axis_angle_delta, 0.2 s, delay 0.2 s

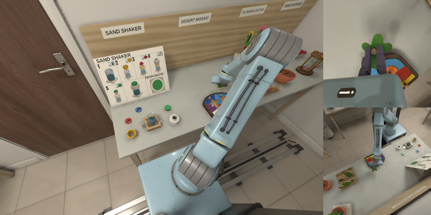R 463 -470 79, 37 -46 -81, -56 -81 20, 12. Base. Camera 9 157 649, 57 -22 -79, -37 -93 0

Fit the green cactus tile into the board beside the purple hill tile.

position: -3.1 3.3 0.0; rotation: 0.15 0.02 0.99 17.2; gripper: 0.9
base: 0.0 0.0 0.0
